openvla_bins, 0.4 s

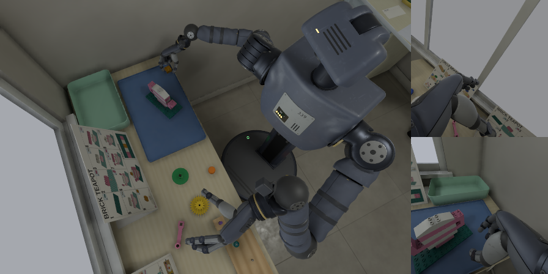R -188 -340 1243, -10 77 63, -98 -20 8, 25, tips 15 19 124, 15 74 125, 6 43 74, -10 40 66, -21 39 60. L -17 192 589, -83 -8 54, 29 -91 31, 96, tips 15 12 123, 21 -106 124, 4 -106 125, -13 -107 122, -28 -104 102. Base. Camera 1160, 0 -36 -93

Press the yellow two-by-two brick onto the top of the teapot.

131 105 154 114 142 181 67 128 128 128 128 128 128 128 128 128 128 128 128 128 128 128 128 128 128 128 128 128 255 128 128 128 128 128 128 128 128 128 128 128 128 128 128 128 128 128 128
